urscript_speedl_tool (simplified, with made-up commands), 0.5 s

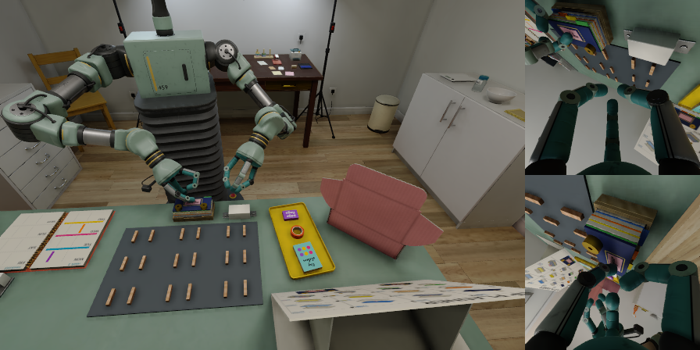R -229 568 558, 63 71 -33, 35 12 93, 9, tips 0 0 147, 16 9 108, -16 10 108. L -86 507 548, -47 60 -64, 64 74 22, 18, tips 0 17 146, 15 -9 146, -15 -9 147. Base. Camera 627, 1 64 77, 100 -1 0

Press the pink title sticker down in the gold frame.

right: speedl(in_tool([0.015, 0.003, 0.014, 0.00, 0.00, 0.00]), a=5)
right: rq_move(238)
right: set_thumb([0.000, 0.000, 0.000])
right: set_index([0.000, 0.000, 0.000])
right: set_middle([0.000, 0.000, 0.000])
left: speedl(in_tool([0.001, -0.001, 0.000, 0.00, 0.00, 0.00]), a=5)
left: rq_move(223)
left: set_thumb([0.000, 0.000, 0.000])
left: set_index([0.000, 0.000, 0.000])
left: set_middle([0.000, 0.000, 0.000])
set_base([0.000, 0.000, 0.000])
